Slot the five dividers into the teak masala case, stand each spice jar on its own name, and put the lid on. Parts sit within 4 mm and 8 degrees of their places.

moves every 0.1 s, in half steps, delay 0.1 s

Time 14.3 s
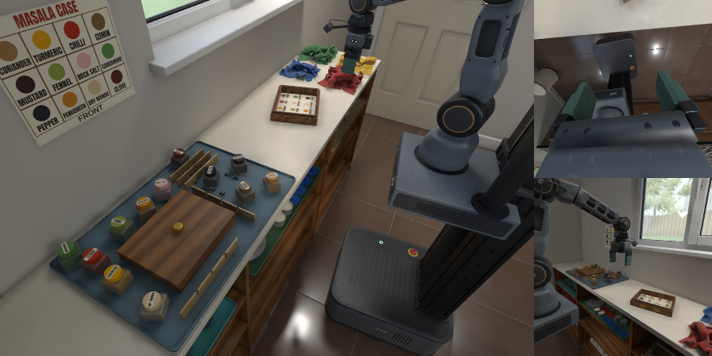C544 R571608501501600500538499593094e629532444

hold
B495500500
B484500500
B468500500
B454500500
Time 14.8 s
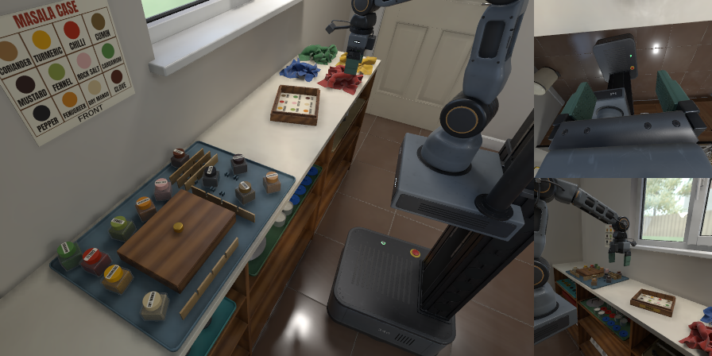C544 R577609498501600500538499592094e635532442

B446500500
B444500500
B446500500
B454500500
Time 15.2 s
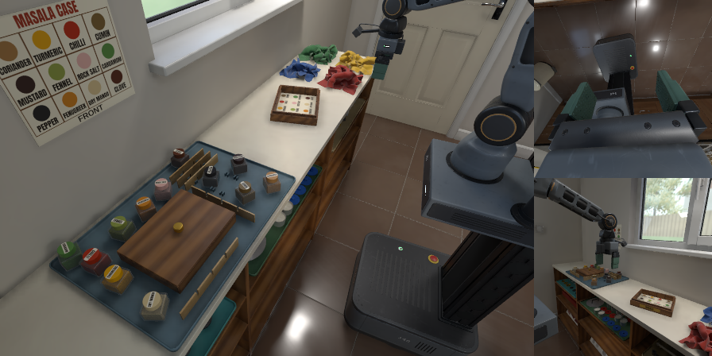C544 R596608490501600500538499592094e651532435

B468500500
B484500501
B496500504
B500500511
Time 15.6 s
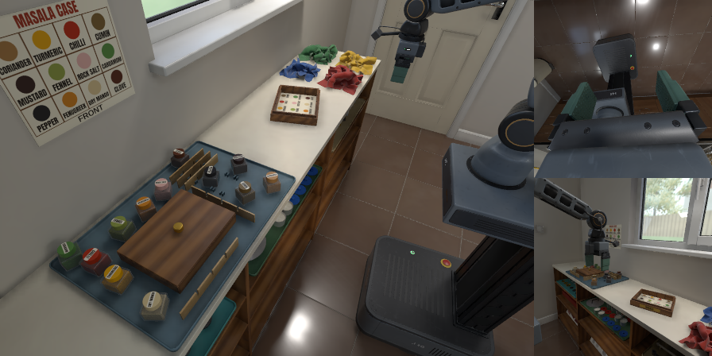C544 R606608486500600500538500593094e664532430

B501500521
B500500532
R498500499 B500500541
B500500549
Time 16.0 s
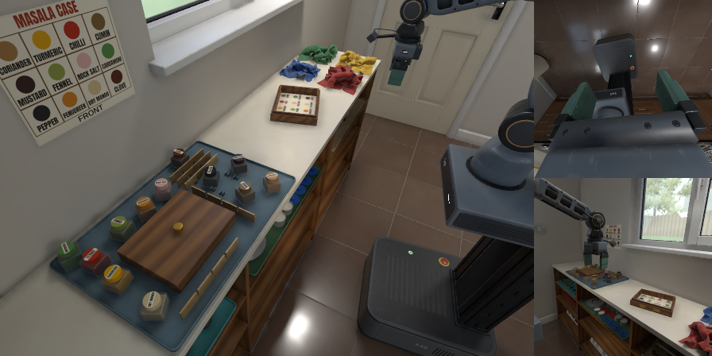C544 R600609479500600500530500595094e663532428

B501500556
B500500563
R501500498 B500500569
B500500574
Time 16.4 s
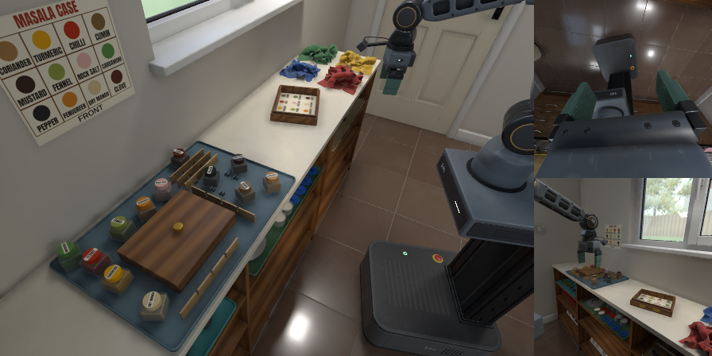C544 R590609463500600500513500599094e661532424

B500500579
R498500499 B500500582
B500500584
B500500585
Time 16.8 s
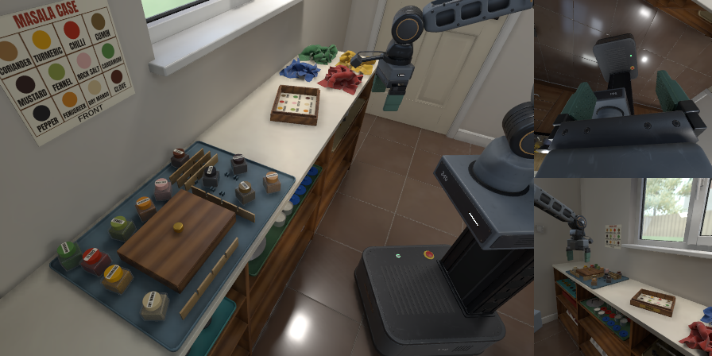C544 R583608442500600501492499600094e660532419

B500500586
B500500584
B500500581
B500500577
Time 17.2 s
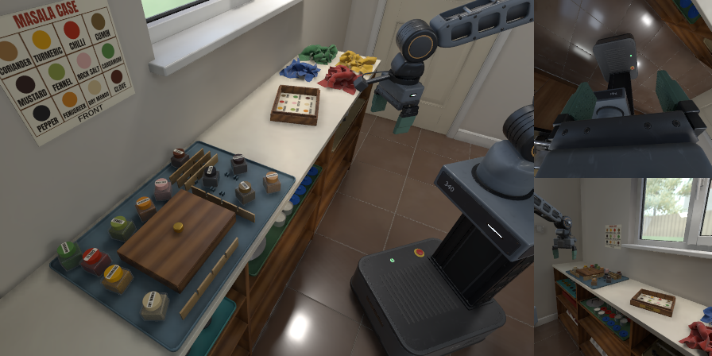C544 R579608416500600501468499595094e660532412

B500500573
B500500567
B500500560
B500500553
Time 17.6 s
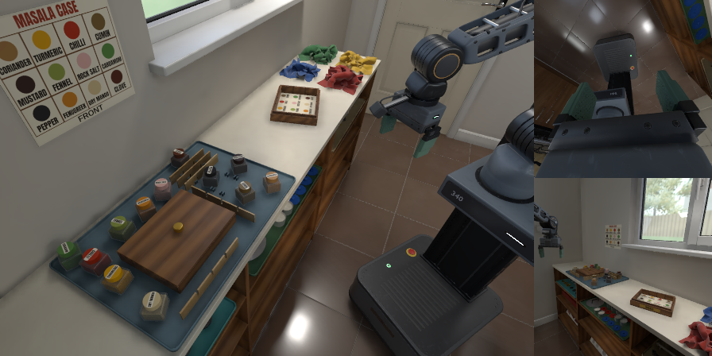C544 R582608394500600501449499586094e661532406

B500500545
R499500502 B500500536
B500500526
B500500517
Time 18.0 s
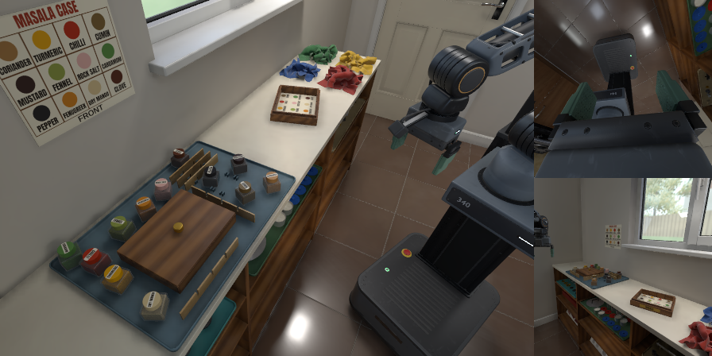C544 R585608381500600501439499579094e662532403

R499500502
B502500498
B506500488
B512500478
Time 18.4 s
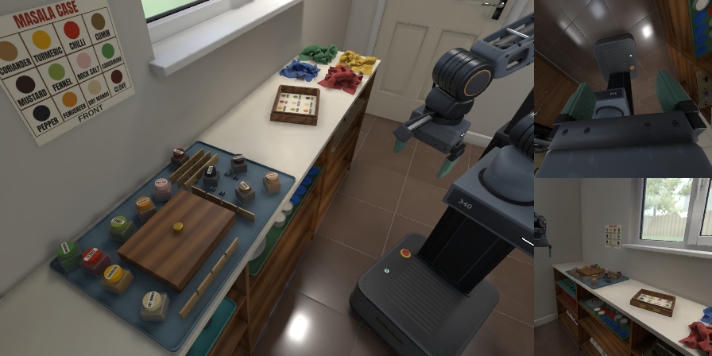C544 R585608380500600501438499579094e662532402

B517499469
B521499461
R498500501 B526499454
B530498448
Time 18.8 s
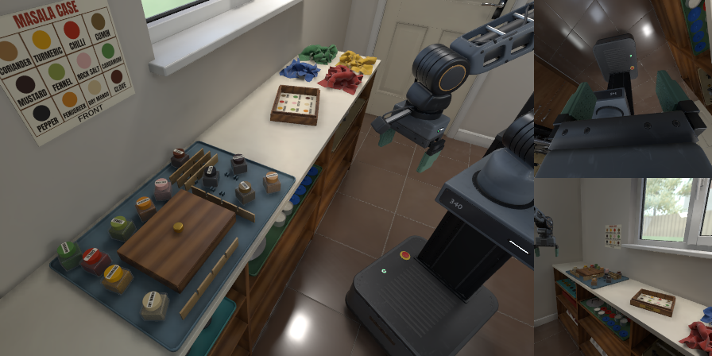C544 R576608385500600501446499584094e656532400

B534498440
B538498434
B541497430
B543497423
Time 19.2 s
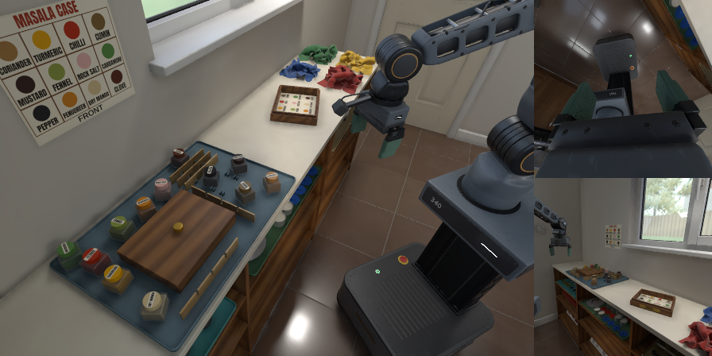C544 R558608399500600501464499593094e638532398

R499500502 B545496420
B547496419
B548496417
B549496417
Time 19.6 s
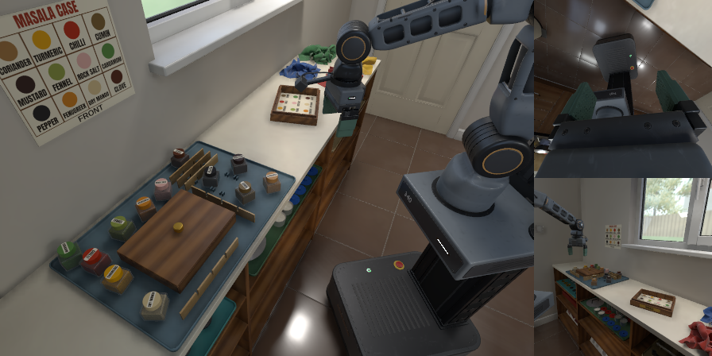C544 R541608420500600501487499599094e619532399

B548496416
B548496417
B547496419
B545496422
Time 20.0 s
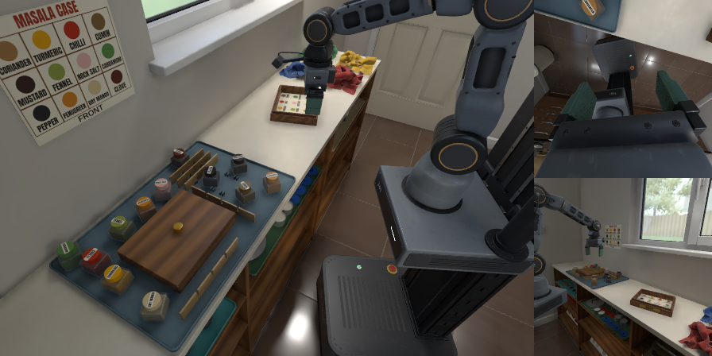C544 R530608445500600500512499599094e600532406

B542497426
B540497431
B537497436
B533497442
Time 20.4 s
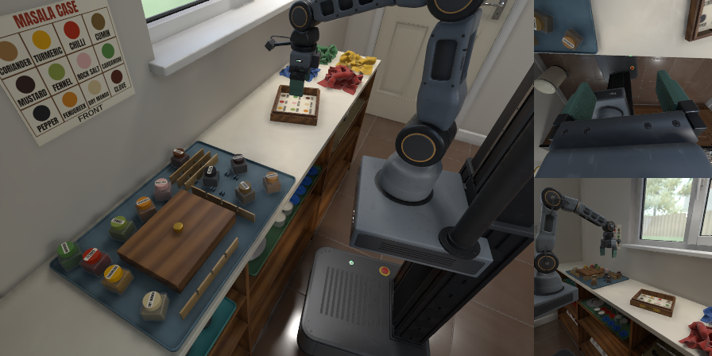C544 R525608465500600500530500595094e589532413

B529498451
B525498459
B521499466
R501500498 B515499473
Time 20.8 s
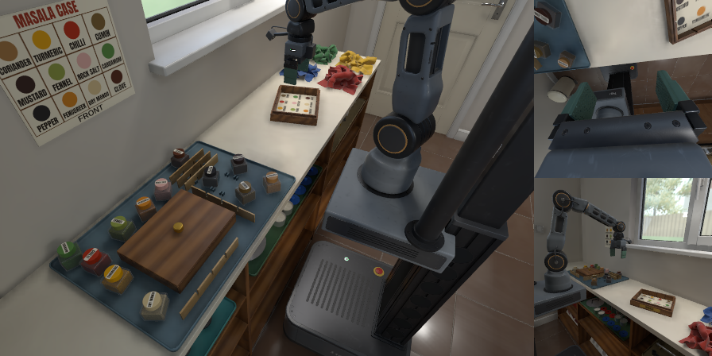C544 R524608481501600500544500590094e579532421

B510499481
B505499489
hold
R498500499
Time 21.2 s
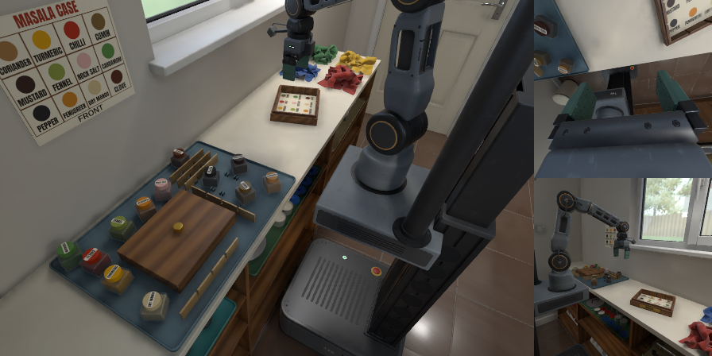C544 R524609486501600500547500588094e575532424

hold
hold
R500500500
hold
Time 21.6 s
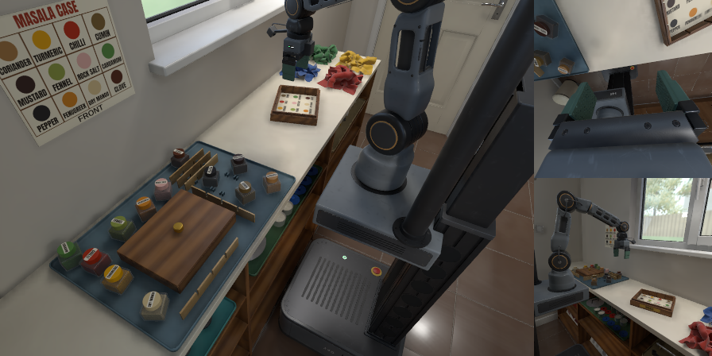C544 R524608486501600500548499588094e575532424

hold
R499500498 B500500500
R495504488500496500500
R491508473500490500491
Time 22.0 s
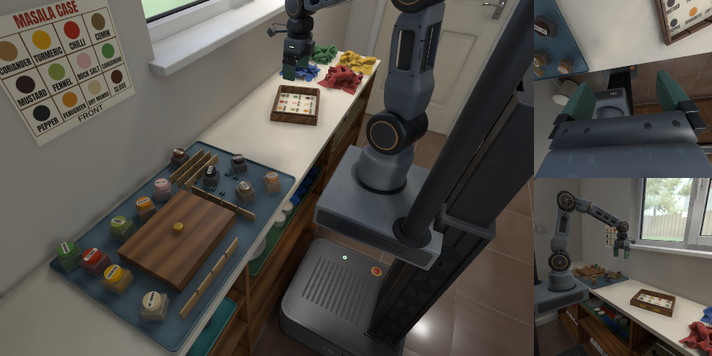C544 R524609486501600500548499588094e575532424

R481514449499484498500
R473518426499476498481
R463524403499468498500
R459530387499464496478
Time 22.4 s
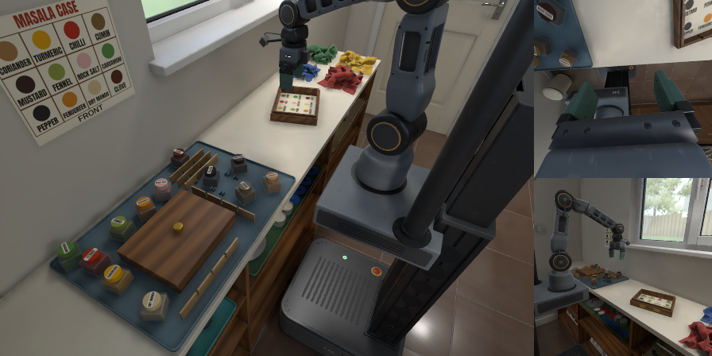C544 R519612474502600500535499594083e577531421

R456532382499462496500
R454534381497460495486
R454534380497462495500
R454536380499462496489
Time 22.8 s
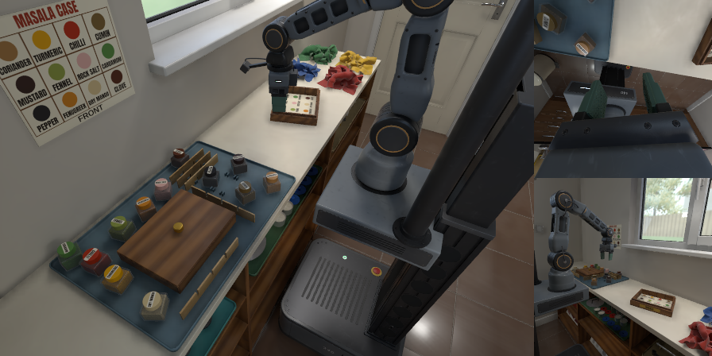C544 R510619449506600501507499600056e577531418

R456538382499462498500
R456540382499460498490
R456540382499462496500
R454540381499462496490
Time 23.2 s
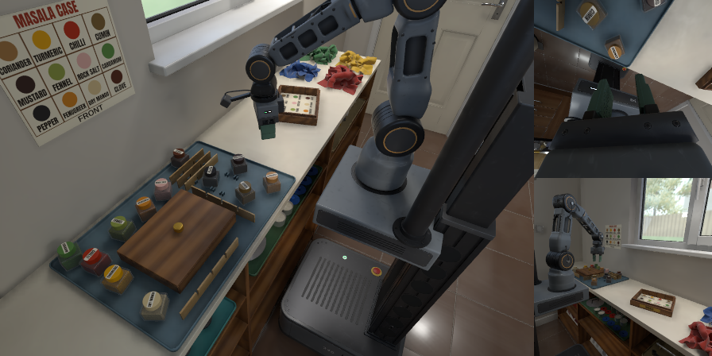C544 R501627424508600503479499598037e570532416

R453540383499462496500
R455540384499462498493
R456542382501462498500
R456542382501460498500
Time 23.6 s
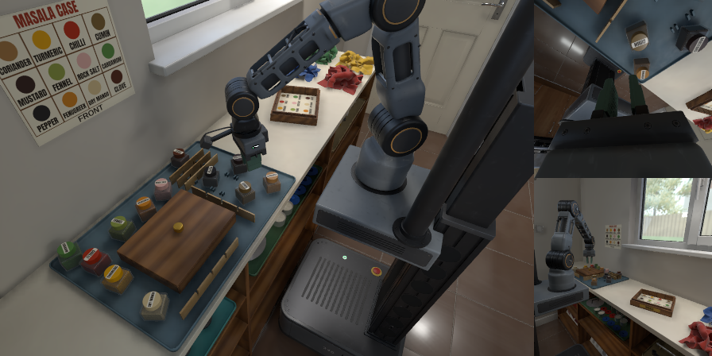C544 R491635400510599506454499589021e556536410

R453544383501460496500
R453546385501462496500
R453548385501462498500
R455548386501464498500
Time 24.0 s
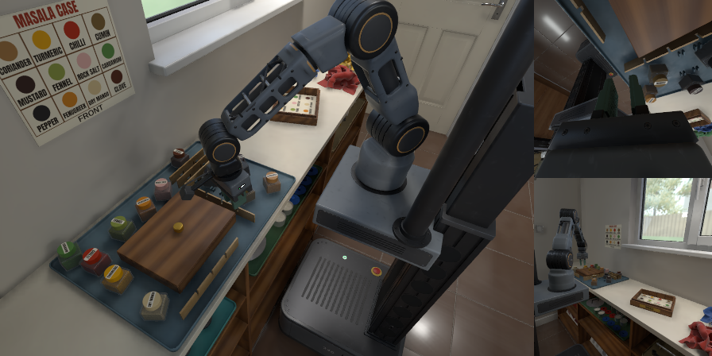C544 R482644376511599511431499572021e542544399

R456548388502466499500
R458548395502468499500
R464542411501474498500
R472534430500480500500
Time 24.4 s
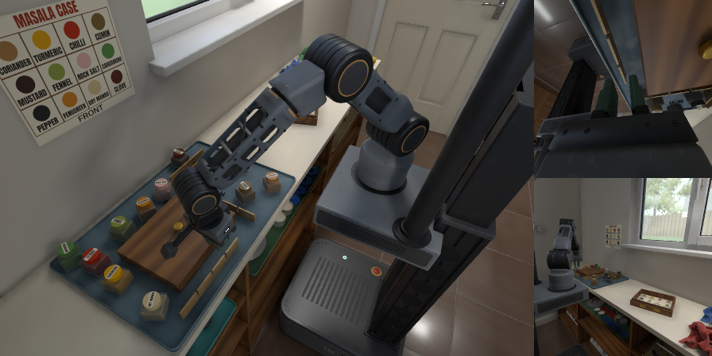C544 R473654354510598515416500554021e532558385

R482524453
R488516474
R494508490
hold
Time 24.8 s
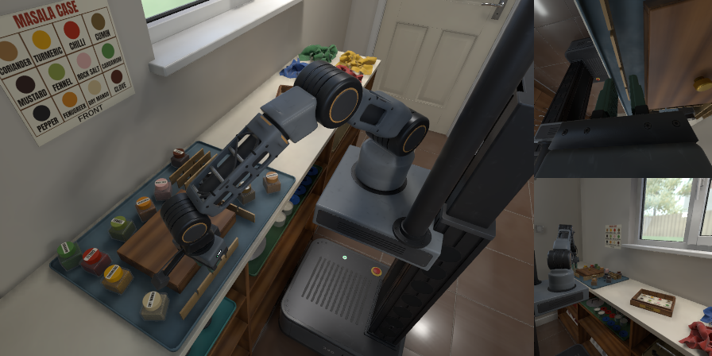C544 R470658345508598516413499548021e528568378

R498500499500498500500
hold
hold
R502506501500500500497
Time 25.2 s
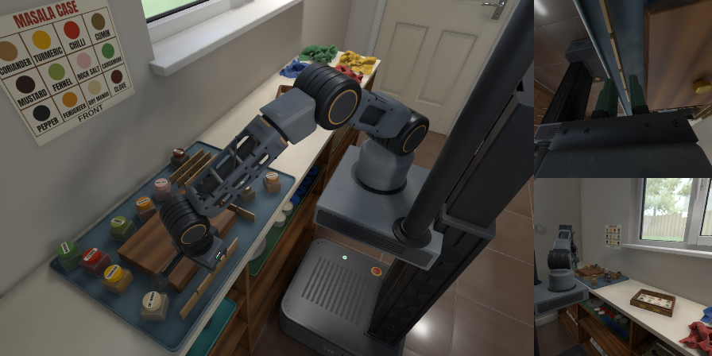C544 R469659345508598516412500548021e527568378

R502516501
R502530499
R501540498
R501544498
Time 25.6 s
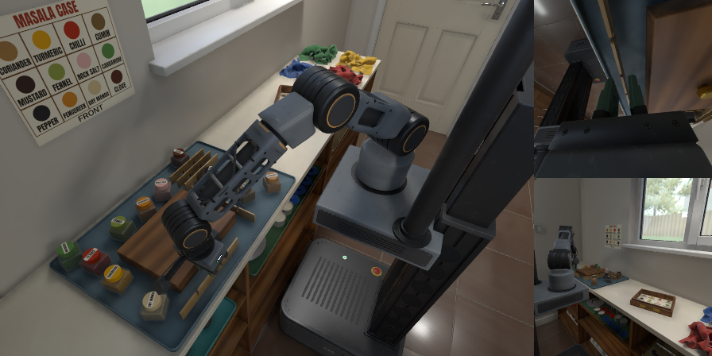C544 R470664345508598516412500548018e526571377

R500542500
R500532500
R500520500
hold
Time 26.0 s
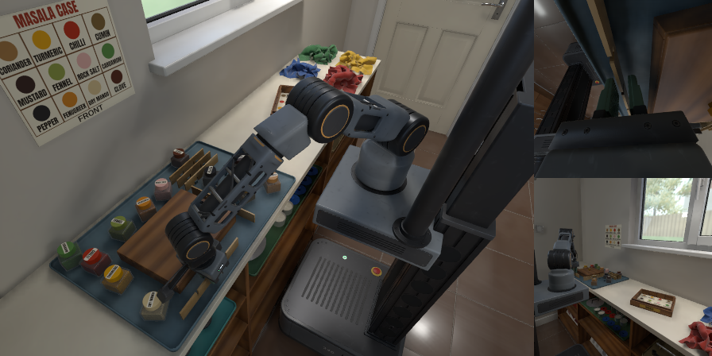C544 R470671344508598516412500548018e525574376

R500502500500500500482
R499500502
hold
R500500500
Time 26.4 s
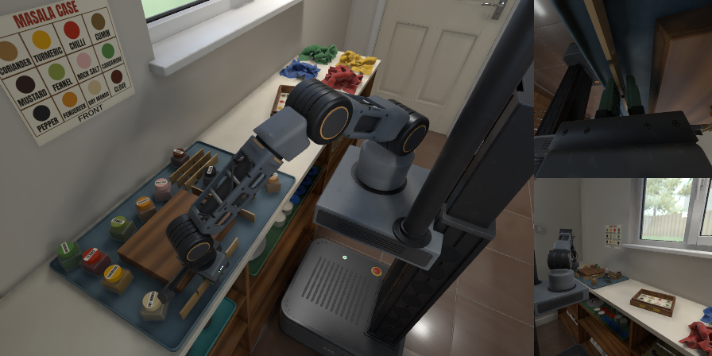C544 R470671345509598516412500548009e524575375

hold
hold
R500498500
R500490500
R500478500
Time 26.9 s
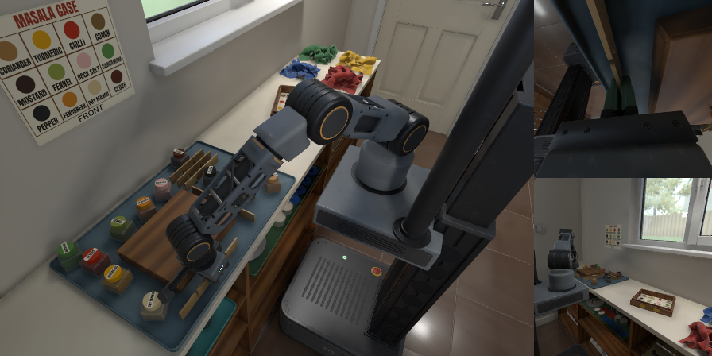C544 R470671345509598516412500548003e524575375

R501458502
R503440505
R505432520500498500500
R510438540
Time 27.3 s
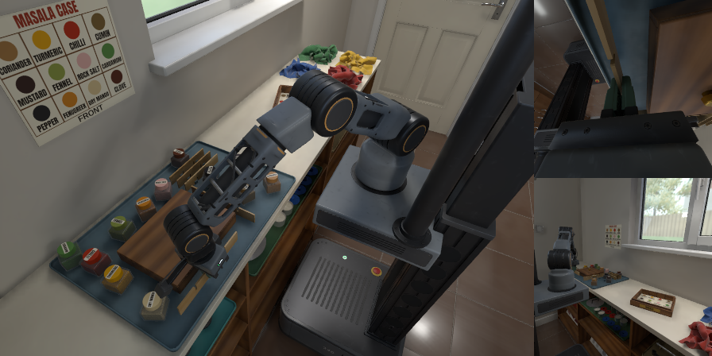C544 R470662345508598516412499548003e527568378

R518454569500496500500
R527468597501496498500
R532482619501494498500
R535490630500494500500
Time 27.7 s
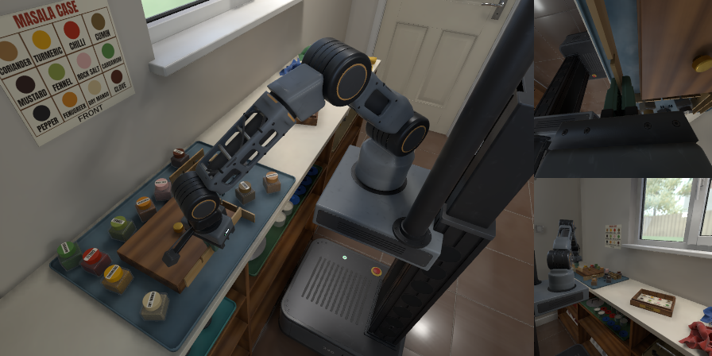C544 R475653361508598516411500545003e533555389

R538494635500494500500
R537492637502494501500
R537494637502494499500
R537494637502494499500
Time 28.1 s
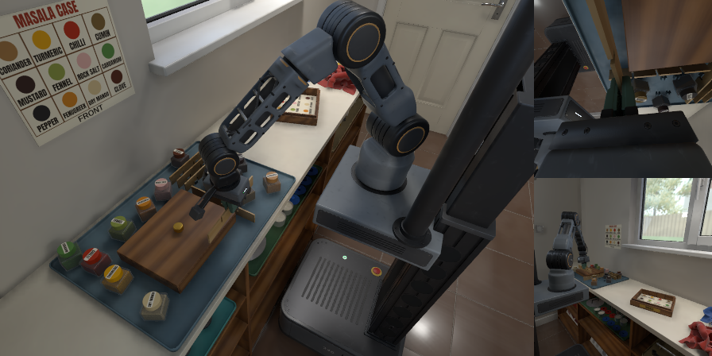C544 R481651386507598516409500541003e539547399

R537496637502492501500
R537498637500494500500
R536500639501494498500
R536500639502494499500
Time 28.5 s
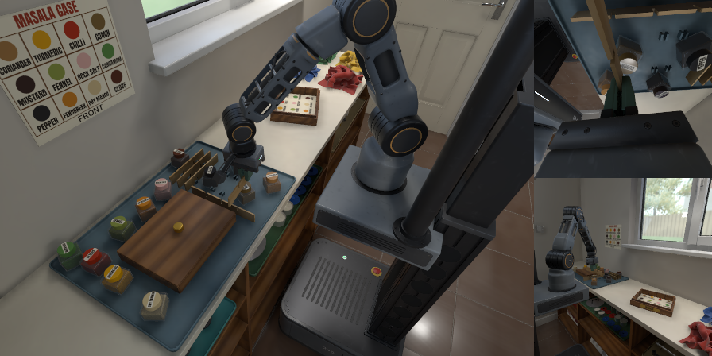C544 R489650414507598516407500537003e545541411

R536500639502492501500
R537500637502494501500
R536500639502494501500
R536500639502494499500
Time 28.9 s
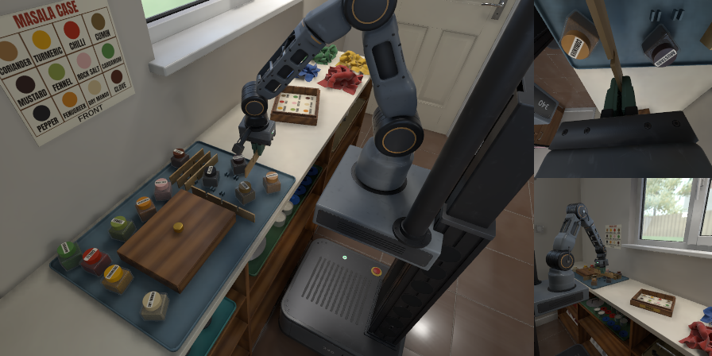C544 R497651442506599516405500533003e550539422

R537500637502492499500
R536500639502492501500
R536500639502494501500
R536502639500494500500
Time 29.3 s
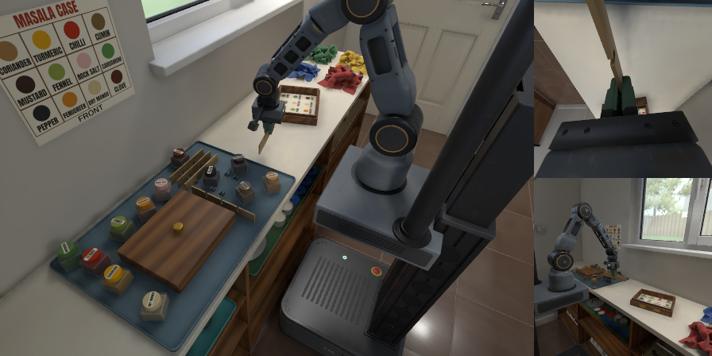C544 R505651470505598517404500528003e553539433

R536504639501494498500
R538506639502494499500
R539508637502494501500
R537508637502494501500
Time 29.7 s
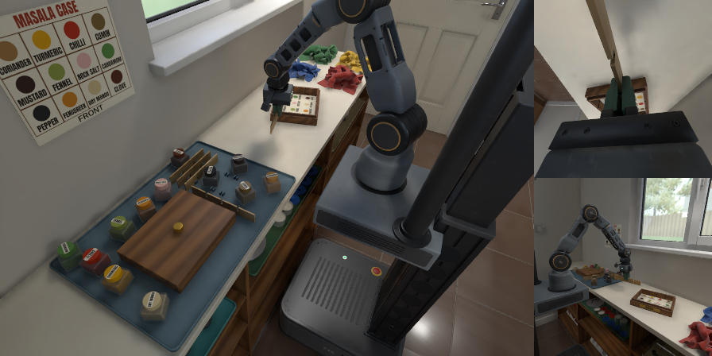C544 R513651498505598517403501523003e554544446

R536508639502492501500
R535508636502492501500
R536514626
R531520612500496500500
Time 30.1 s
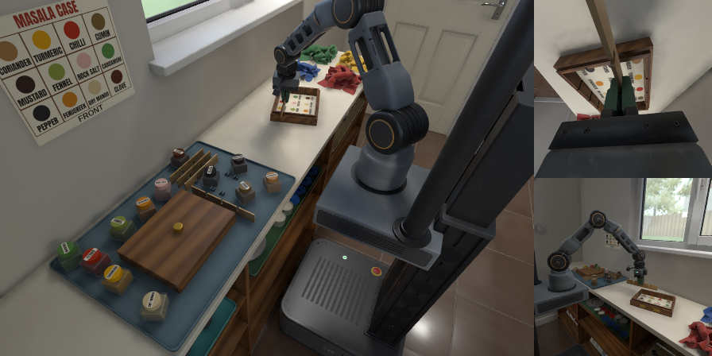C544 R521653526504599517402501518003e555553461

R524524592
R518526571
R510522546
R505516526
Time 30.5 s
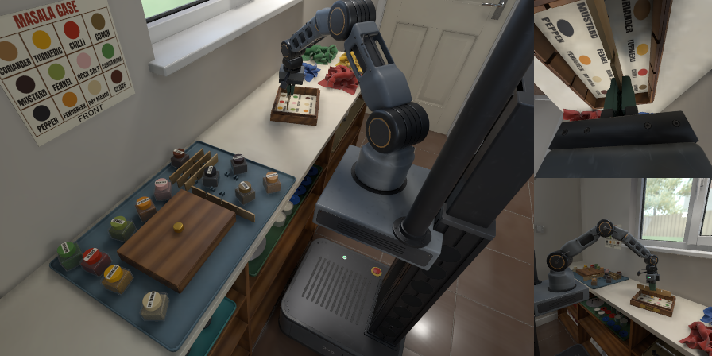C544 R527657546504599516401501517003e556564472

R503508511
R501504504
hold
hold
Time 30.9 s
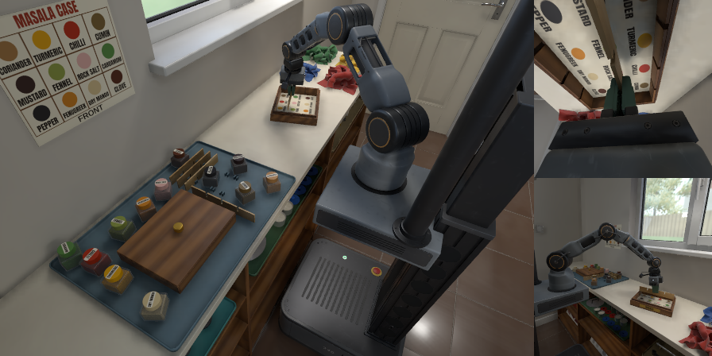C544 R528660549504599517401501517003e556567475

R498504499
R496510499
R496512499502500501500
R498510499
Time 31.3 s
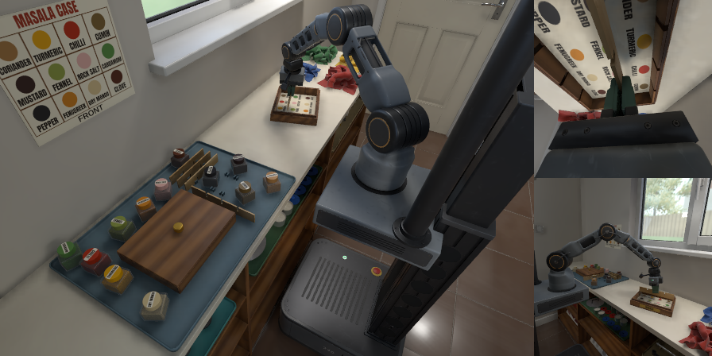C544 R527661549504599517401501517003e556568475

R501506498
R502506499
R504506499
R504506499498500499500
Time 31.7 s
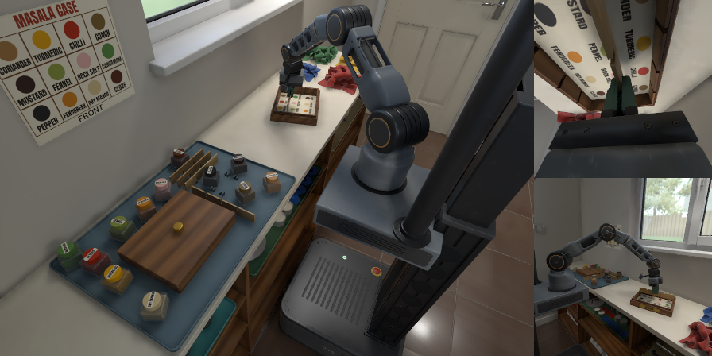C544 R527662549503598518401500517003e556568475

hold
R501508498
R500510500
hold
R500512500
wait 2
R502504499
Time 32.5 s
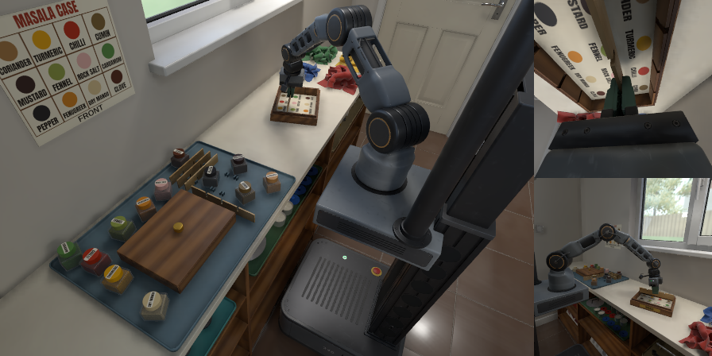C544 R527662549503598518401500517003e556568475

R503496497
hold
R502496499
R502502501
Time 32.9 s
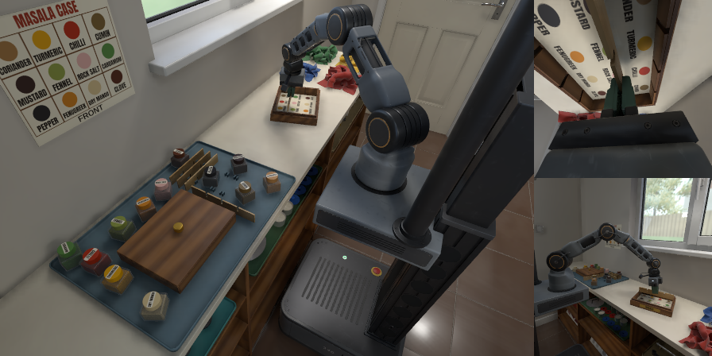C544 R528661549503598517401500517003e556567475

R500506500
R498506499
hold
R496504501
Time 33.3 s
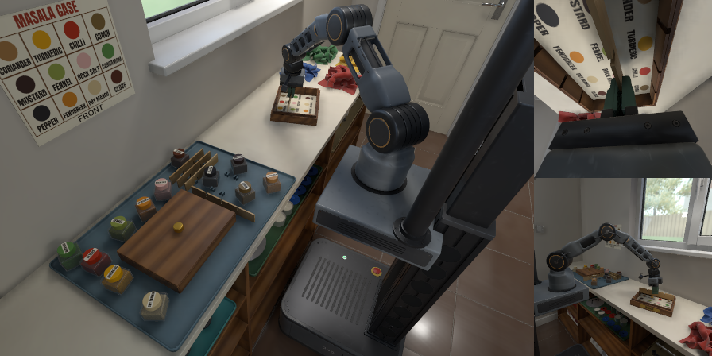C544 R528662549504598518401500517003e556567475

R496504501
R498506499
R502504501
R502502501
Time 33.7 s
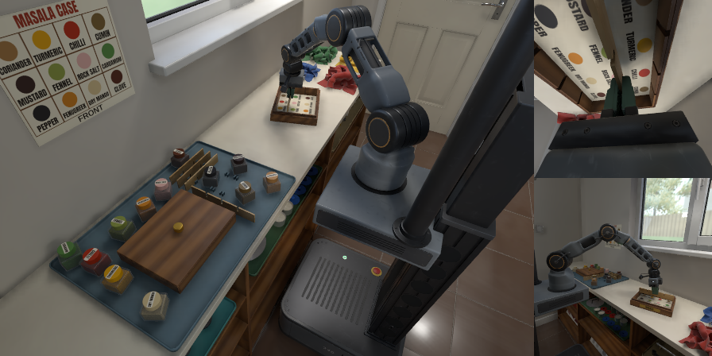C544 R527663549503598517401500517003e556568475

R502502501
hold
hold
hold
R500506500
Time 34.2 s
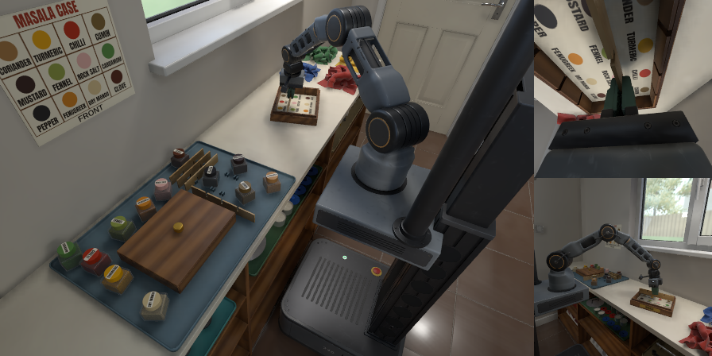C544 R528663549503598517401500517003e556568475

R498514499
R498522499
R500524500
R500526500
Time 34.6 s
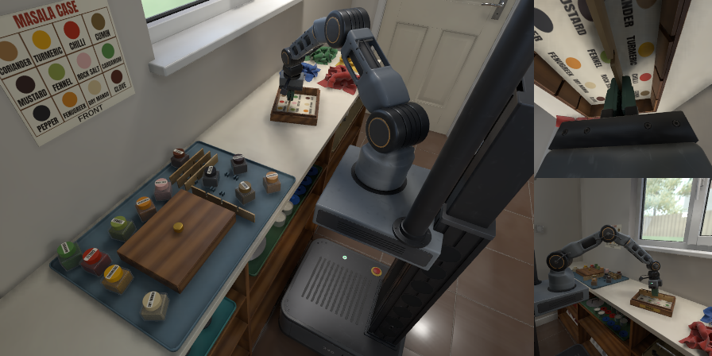C544 R527666549503598517401500517003e555570476

R500522500
R500516500
R500510500500500500511
hold
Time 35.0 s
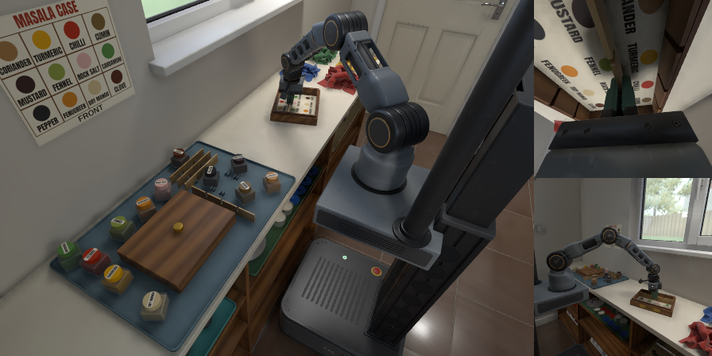C544 R527670549503598517401500517003e555572477

hold
hold
hold
R500500500500500500500
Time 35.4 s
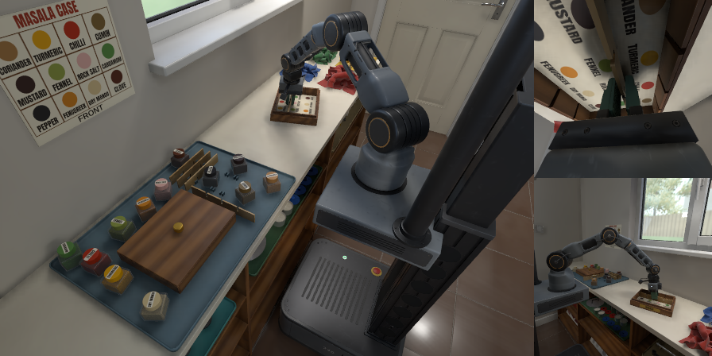C544 R527671549503598517401500517014e555572477

hold
hold
R500494500
R500486500
R500474500
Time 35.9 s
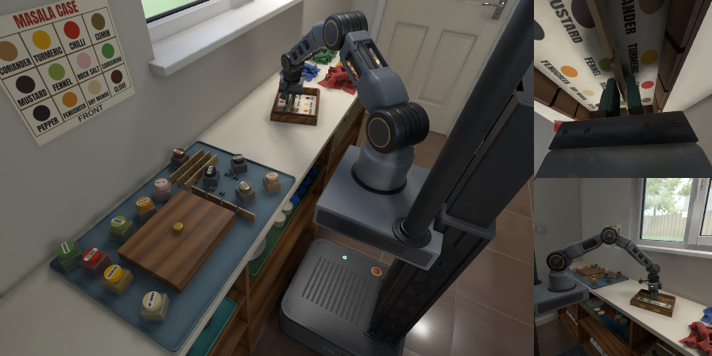C544 R527670549503598517401500517014e555572477

R501464498
R498454491500502500500
R493452479500508500500
R483458458500516500500
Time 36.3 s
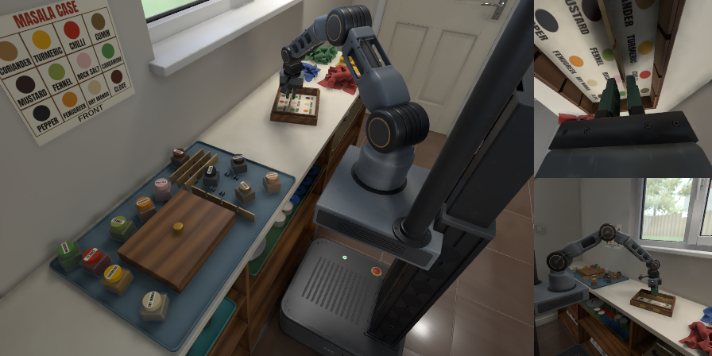C544 R527662548504598517402500518014e556568475

R474468435500526500500
R463476409500536500500
R456484390500542500500
R452490379498546499500
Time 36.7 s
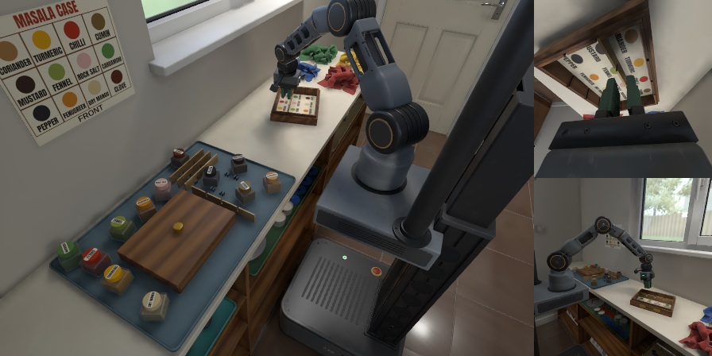C544 R521655533507598517408500538014e554559466

R453492375498548499500
R453492375498548499500
R452494375498548499503
R450496374498548499500
